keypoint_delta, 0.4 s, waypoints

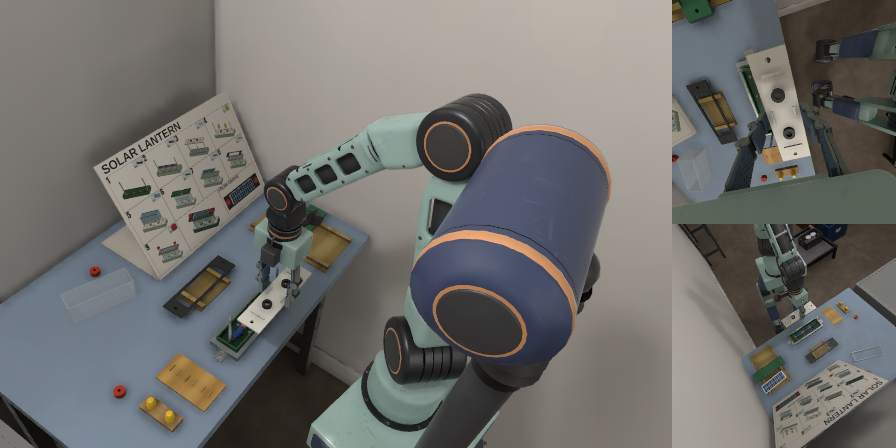R 6 866 663, 0 100 -1, 86 0 -51, 54. Base. Camera 1025, 11 70 71, 99 -15 0

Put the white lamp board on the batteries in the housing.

R454512525509499498496499506
